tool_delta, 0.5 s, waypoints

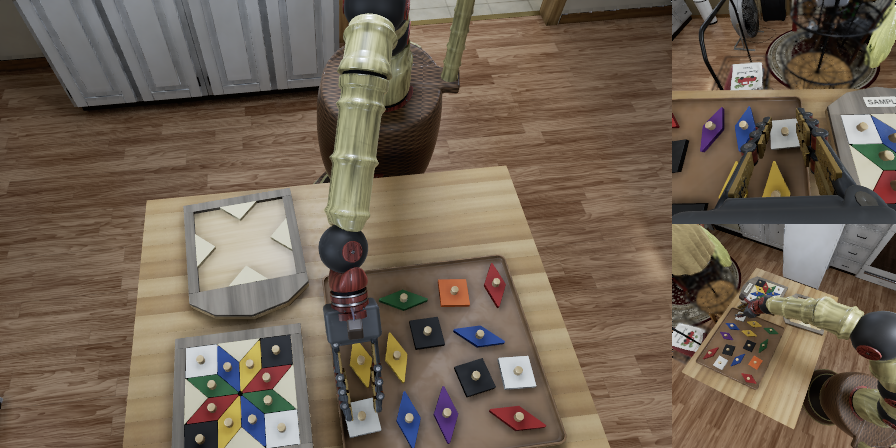R 35 948 240, 11 68 -73, -99 0 -15, 39. Base. Camera 1025, -1 84 54, 100 1 0

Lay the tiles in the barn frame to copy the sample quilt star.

R497500512498496501500 B500500500
